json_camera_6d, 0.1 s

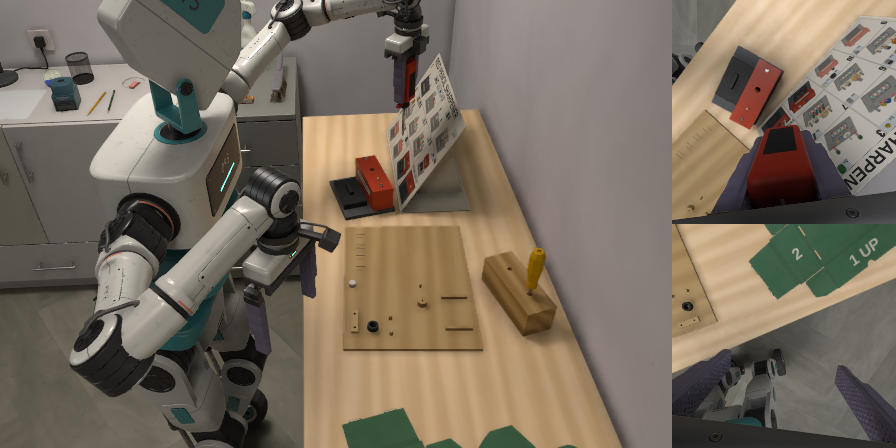R -81 154 1057, 3 77 64, -49 57 -66, 128. L 175 -331 1624, 2 77 64, 61 -52 60, 42. Base. Camera 1094, -3 -77 -64
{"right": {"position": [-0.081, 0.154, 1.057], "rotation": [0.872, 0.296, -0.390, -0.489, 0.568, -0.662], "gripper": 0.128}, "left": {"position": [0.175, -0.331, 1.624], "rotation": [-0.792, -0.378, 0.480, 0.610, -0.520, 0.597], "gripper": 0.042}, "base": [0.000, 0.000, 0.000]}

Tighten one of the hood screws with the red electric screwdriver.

{"right": {"position": [-0.082, 0.154, 1.057], "rotation": [0.872, 0.295, -0.391, -0.489, 0.568, -0.662], "gripper": 0.128}, "left": {"position": [0.157, -0.332, 1.634], "rotation": [-0.741, -0.417, 0.526, 0.671, -0.489, 0.558], "gripper": 0.032}, "base": [0.000, 0.000, 0.000]}
